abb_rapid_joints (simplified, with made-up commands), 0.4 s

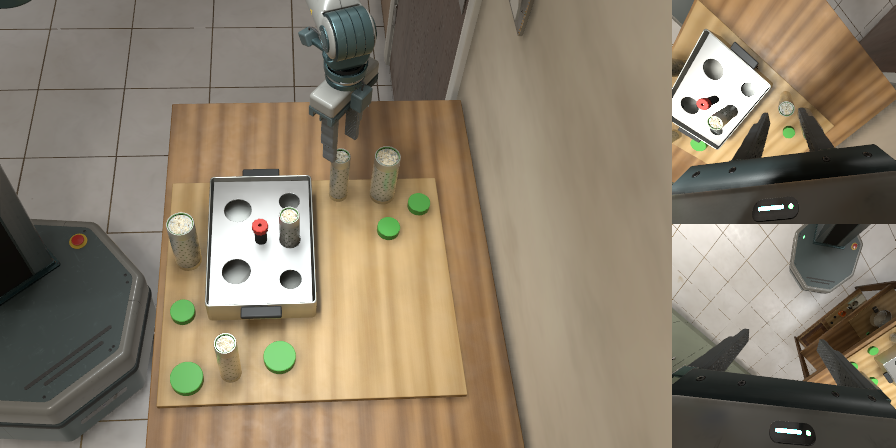R joints 111 58 -89 129 -70 98 -108, 440 -279 322, 0 0 -100, 0 100 0, 128. L joints 99 74 -100 98 -88 87 -147, 543 542 182, 1 0 -100, -18 98 0, 54. Torso joints 740. Base. Camera 1124 -73 1252, -37 39 -85, 68 73 4
T_ROB_R: MoveAbsJ [110.5,58.4,-88.5,129.0,-69.6,97.7,-107.8], v10, fine, tool0;
T_ROB_R: g_MoveTo 128.0;
T_ROB_L: MoveAbsJ [99.1,74.4,-100.3,97.8,-88.1,87.5,-146.8], v10, fine, tool0;
T_ROB_L: g_MoveTo 54.2;
Set_torso [740.3];
Set_base [0.0,0.0,0.0];

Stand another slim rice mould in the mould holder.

T_ROB_L: MoveAbsJ [97.9,74.7,-100.6,97.4,-88.8,86.3,-147.4], v40, fine, tool0;
Set_base [0.1,-0.1,0.0];
